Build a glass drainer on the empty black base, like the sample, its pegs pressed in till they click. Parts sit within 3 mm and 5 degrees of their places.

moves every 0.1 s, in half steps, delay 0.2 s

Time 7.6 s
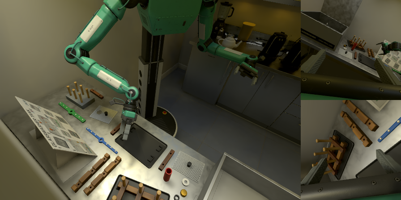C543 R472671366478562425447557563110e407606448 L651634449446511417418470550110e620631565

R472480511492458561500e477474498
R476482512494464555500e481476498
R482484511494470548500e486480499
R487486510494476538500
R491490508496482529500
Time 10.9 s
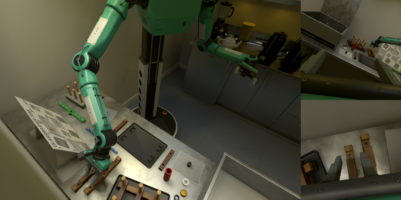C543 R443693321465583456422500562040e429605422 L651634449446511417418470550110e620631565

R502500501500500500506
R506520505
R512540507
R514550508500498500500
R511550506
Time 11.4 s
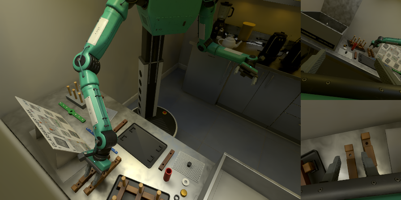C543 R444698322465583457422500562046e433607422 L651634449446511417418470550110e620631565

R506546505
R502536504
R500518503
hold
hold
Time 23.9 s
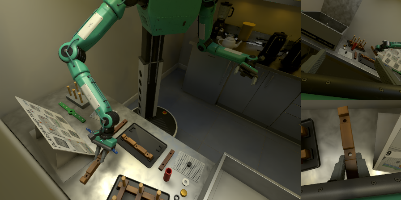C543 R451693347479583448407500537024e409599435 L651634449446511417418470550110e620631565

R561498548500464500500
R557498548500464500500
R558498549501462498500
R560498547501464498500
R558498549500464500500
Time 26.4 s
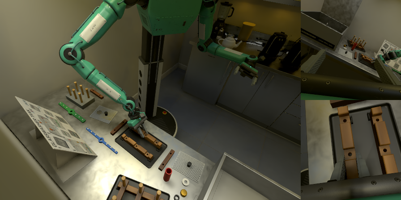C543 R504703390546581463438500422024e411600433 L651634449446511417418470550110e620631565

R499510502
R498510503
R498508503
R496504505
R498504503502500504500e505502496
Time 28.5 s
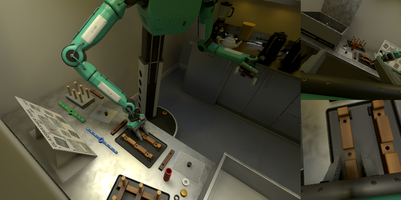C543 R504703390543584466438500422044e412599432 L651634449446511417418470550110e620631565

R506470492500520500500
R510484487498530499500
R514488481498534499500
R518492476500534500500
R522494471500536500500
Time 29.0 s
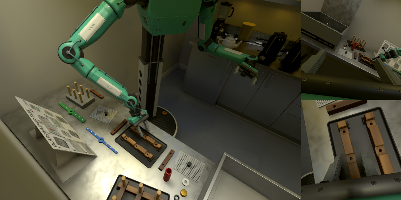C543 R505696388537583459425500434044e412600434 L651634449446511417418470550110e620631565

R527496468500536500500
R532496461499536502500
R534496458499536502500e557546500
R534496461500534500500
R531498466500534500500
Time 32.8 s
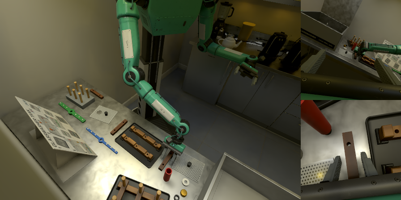C543 R534710353467583456420500560044e486624430 L651634449446510417418470550110e620631565

hold
R498500503500500500460
R498500503500500500460
R499498502500500500467
hold
R497482500
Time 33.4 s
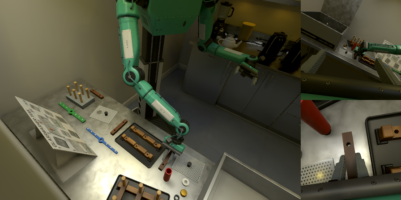C543 R534710353467583456420500560021e486624430 L651634449446510417418470550110e620631565

R497454500
R491434506
R480426513
R461438526500502500500
R440458537
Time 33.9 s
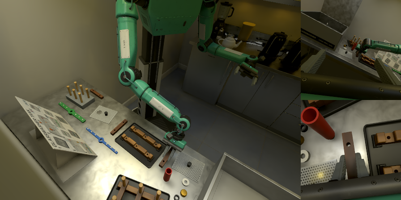C543 R531696355467583456420500560021e477625430 L651634449446510417418470550110e620631565

R428484546500504500500
R425504546
R438520539
R462530524499502502500
R483526512
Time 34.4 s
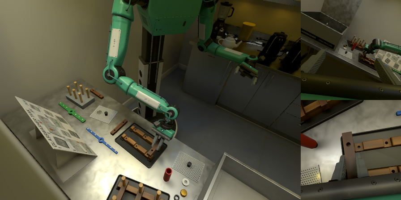C543 R514695366466583456421500561021e456627436 L651634449446510417418470550110e620631565

R495512504
hold
R499498502
hold
R499500502
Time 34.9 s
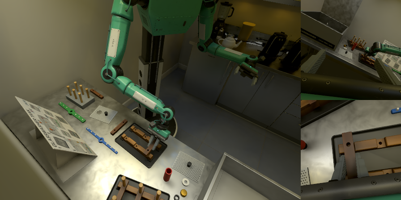C543 R513698367466583456421500562021e455628438 L651634449446511417418470550110e620631565

R498504499
R498506499
R497510500
R499512502
R499512502
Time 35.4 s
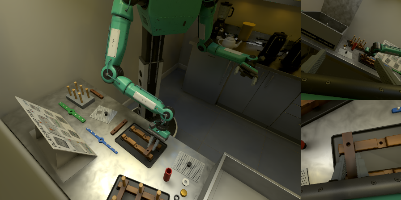C543 R513700366466583456421500562021e456628438 L651634449446511417418470550110e620631565

R499512502
R499516502
R499514502
R500508500
hold
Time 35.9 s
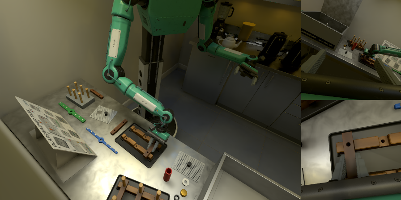C543 R513704366466583456421500562021e458628438 L651634449446510417418470550110e620631565

hold
hold
R499504502500502500523
hold
R497502500500500500500
hold
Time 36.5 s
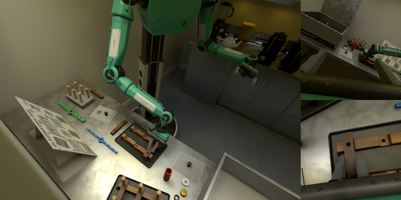C543 R513705367465583457422500562044e459629438 L651634449446511417418470550110e620631565

R496488502
R498474503
R499458502
R500448500
R485444496500504500500
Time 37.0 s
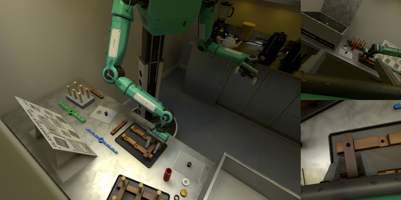C543 R513701367466583457421500562044e456628438 L651634449446510417418470550110e620631565

R463444492500508500500
R448450489500510500500
R441458486499510502500
R447468488499508502500
R462478491
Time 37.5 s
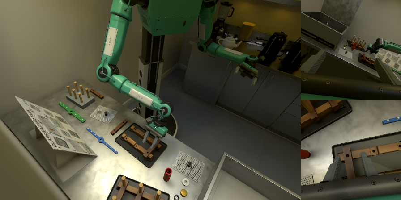C543 R503686364463583459426500567044e447624436 L651634449446510417418470550110e620631565

R478488496500502500500
R490494497
hold
hold
hold
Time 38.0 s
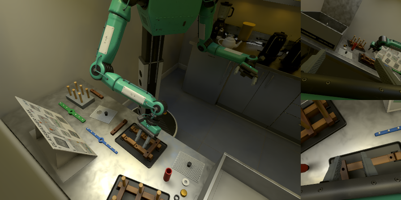C543 R498683362462583459427500569044e443623436 L651634449446511417418470550110e620631565

hold
hold
R500498503
hold
hold
R499500502
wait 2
B501502496
B502505489
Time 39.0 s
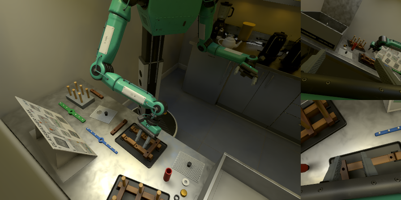C543 R498683362462583459427500569044e443623436 L651634449446511417418470550110e620631565

B503508481
B505512474
B507516467
B508518459
B510521452
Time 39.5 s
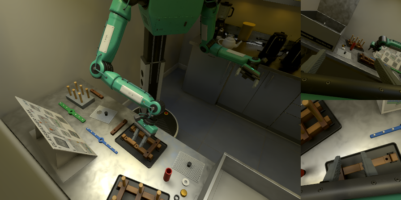C543 R490683365458583462433500574044e442623443 L650634439439511421423470556110e629631557

B511524447
R499498502 B512526441
B513528436
B515531431
B516532427
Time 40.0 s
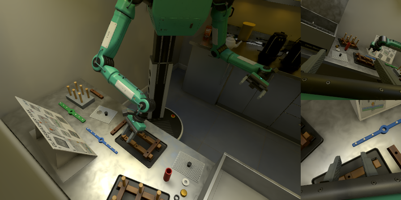C543 R474683373452583471448500586044e441623461 L645634416425511434435470570110e648631533

B516533423
B517534421
B517535420
B518536419
B518536418
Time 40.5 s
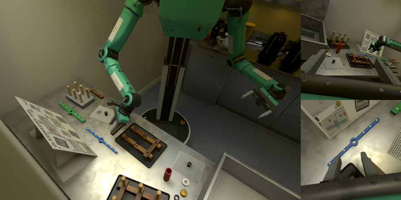C543 R453683392446583486475500597044e446623485 L628634383410510459458470586110e666631493

B517535419
B517535421
B517534423
B516533425
B515531429
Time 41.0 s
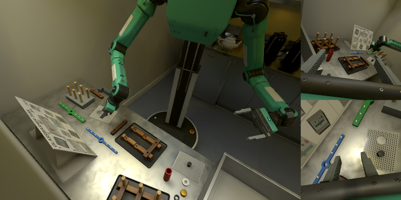C543 R436683420444583505509500600044e460623508 L598634353401510492489470595110e671631448

B514529433
B513527438
B512525443
B510523449
B509520455
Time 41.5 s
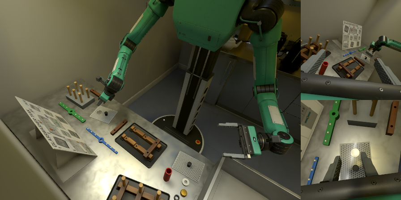C543 R430683441447583518532500595044e475623523 L573634338402510515511470595110e664631412

B507517462
B506513469
B505510477
B503507484
B501504492
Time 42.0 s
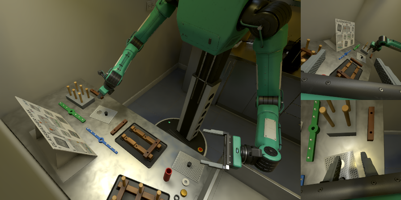C543 R429682457450583526546500589044e485623530 L554634333405510530526470592110e657631394

hold
hold
hold
hold
hold
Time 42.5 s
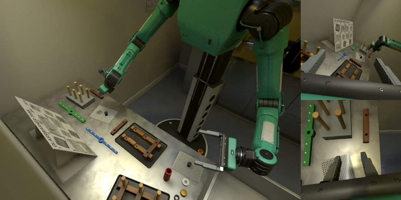C543 R429683458451583527548500588044e486623530 L552634332406511531527470592110e657631392

hold
hold
R489508524500504500500
R474520548500508500500
R463528570500512500500
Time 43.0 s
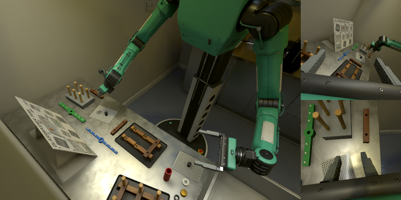C543 R429683458451583527548500588044e486623531 L552634332406510531527470592110e657631392

R456532580500516500500
R456534583498516501500
R459532581498514501500
R467524564500510500500
R476516544500508500500
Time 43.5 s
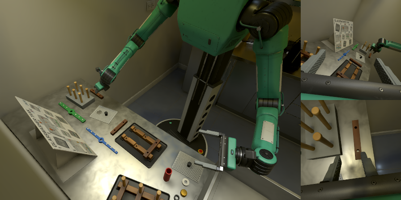C543 R418692478454583533559500581044e486620539 L552634332406511531527470592110e657631392

R490508523
hold
hold
hold
R497518500
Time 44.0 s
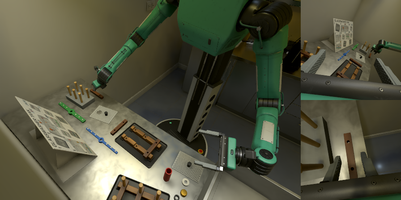C543 R413695486456583535563500578044e485619541 L552634332406511531527470592110e657631392

R493538498
R495548497
R496548498
R500544500500500500500
R501534502
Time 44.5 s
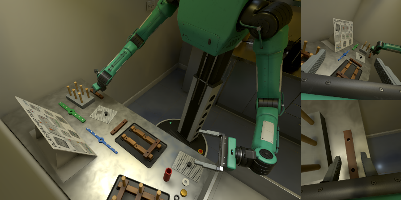C543 R412704486456583535563500578044e486622535 L552634332406511531527470592110e657631392

R503518500
hold
hold
R501498502500500500460
R501498502500500500460
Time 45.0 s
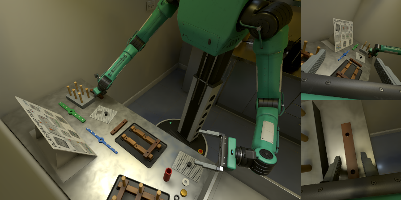C543 R412710486456583535563500578044e487623532 L552634332406511531527470592110e657631392

R501498502500500500460
hold
R501494502
R501470502
R502442499
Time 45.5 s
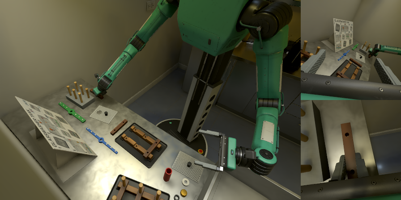C543 R412709486456583535563500578021e486623533 L552634332406511531527470592110e657631392

R513430487500494500500
R528432471500486500500
R544450450500478500500
R556468433500470500500
R565486424500466500500
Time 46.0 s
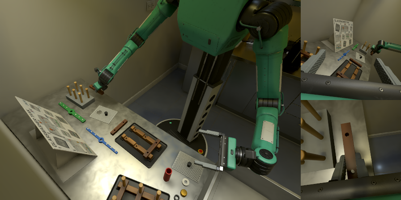C543 R419693477452583529552500586021e486620540 L552634333406511531527470592110e657631392

R568494421500466500500
R569498420500466500500
R571498419500466500500
R571498419498466501500
R569498420498466501500
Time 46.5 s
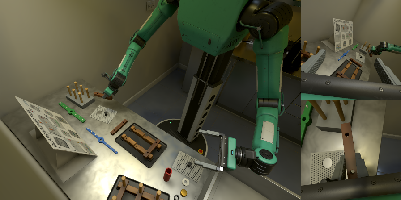C543 R438692455445583512521500598021e488623536 L552634332406511531527470592110e657631392

R571498419500466500500
R571498419500464500500
R571498419500464500500
R574500419499466498500e515516460
R574498419497466500500
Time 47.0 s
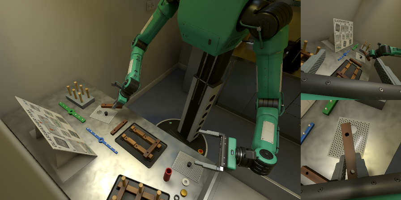C543 R458692431444583494488499599021e491626527 L552634332406511531527470592110e657631392

R572498420498464501500
R572498420500464500500
R574498419500466500500
R574498419499466498500
R573498422499466498500
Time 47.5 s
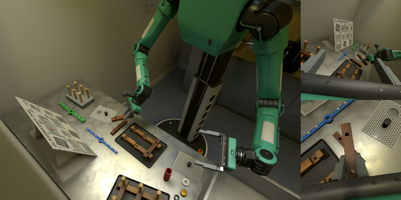C543 R476692411448582477459500591021e494630514 L552634332406511531527470592110e657631392

R573498422500466500500
R572502423500468500500
R568510431499468498500
R558518441499468498500
R536522464500472500500
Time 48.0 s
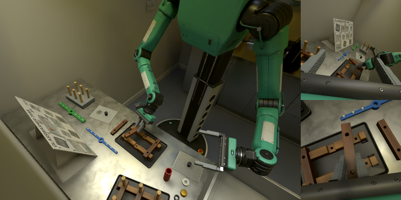C543 R496694389459583462432500573021e497630498 L552634332406510531527470592110e657631392

R516520485498480501500
R504512499499490498500
hold
hold
hold
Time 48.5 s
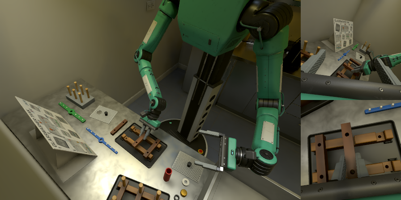C543 R501698383465583456421500562021e497629494 L552634332406511531527470592110e657631392

R501502507
R500504510
R501506507
R501508504
R500510503
R500508503
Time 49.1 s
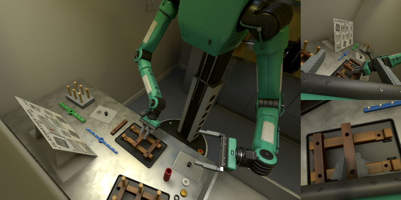C543 R501700384465583456422500562021e497630495 L552634332406510531527470592110e657631392

R501508502
R501510502
R500512503
R500514503
R501510502
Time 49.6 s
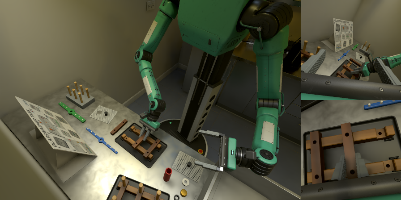C543 R501703384465583456422500562021e498630494 L552634332406510531527470592110e657631392

R501506502
hold
hold
R501504502500500500523
hold
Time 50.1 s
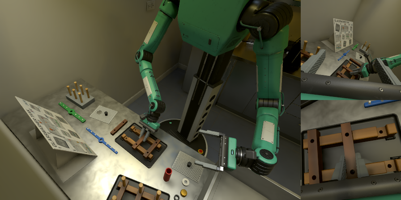C543 R501704384465583456422500562021e499630494 L552634332406510531527470592110e657631392

R501502502
hold
R500494503
R500480503
R500464503
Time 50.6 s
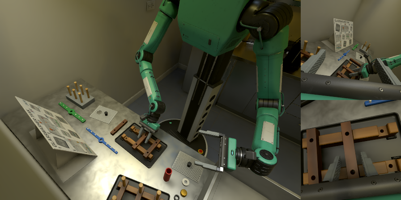C543 R501705384465583456422500562044e499630494 L552634332406510531527470592110e657631392

R500452503
R494448505e486494511
R468456520500498500500
R440470537
R420484548500498500500
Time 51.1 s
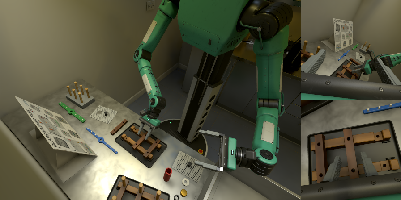C543 R498693386466583456421500562044e494628498 L552634332406510531527470592110e657631392

R416494551500496500500
R416498551
R416500551500498500500
R416502548
R420506548500498500500
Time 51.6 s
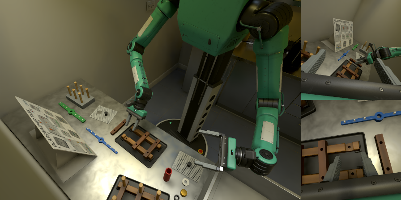C543 R478692398467583455420500560044e481621512 L552634332406510531527470592110e657631392

R440516537500496500500
R460520524
R480514513
hold
hold
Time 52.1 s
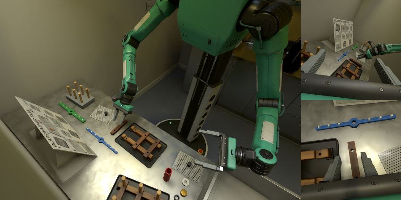C543 R461695407468583454419500558044e475616519 L552634332406511531527470592110e657631392

hold
R507518502
R510540503
R510548503
R507548502
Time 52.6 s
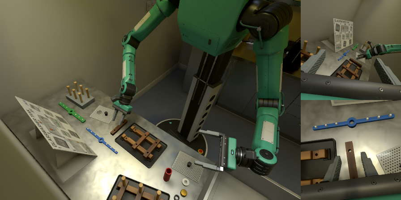C543 R461700407468583455419500558044e477618518 L552634332406511531527470592110e657631392

R504544502e523518487
R502534503
R500518503
hold
hold
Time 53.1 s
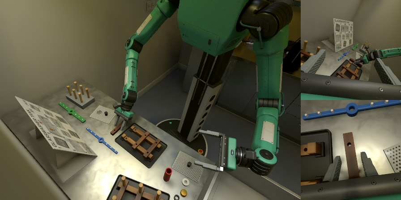C543 R462710408468583455419500558044e482622515 L552634332406511531527470592110e657631392

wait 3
R500498503
hold
R500498503
hold
hold
R501498502500500500460
R501498502500500500460
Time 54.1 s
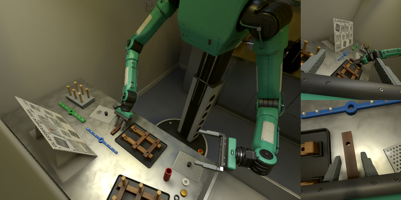C543 R462710408468583455419500558040e482622515 L552634332406510531527470592110e657631392

R501498502500500500471
hold
R501494502
R501470502
R501442502
R511426494
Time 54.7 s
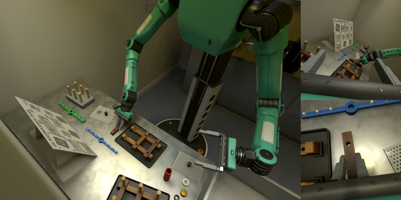C543 R462709408468583455419500558021e481621515 L552634332406510531527470592110e657631392

R525426483
R546446468500502500500
R564470455499504498500
R570494447498504501500
R566512451498504501500
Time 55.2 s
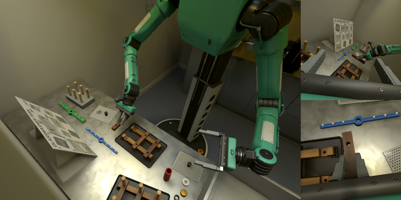C543 R470693402467583455419500559021e479620513 L552634332406511531527470592110e657631392

R546526468500504500500
R524530486500504500500
R508518497
R501504502
hold
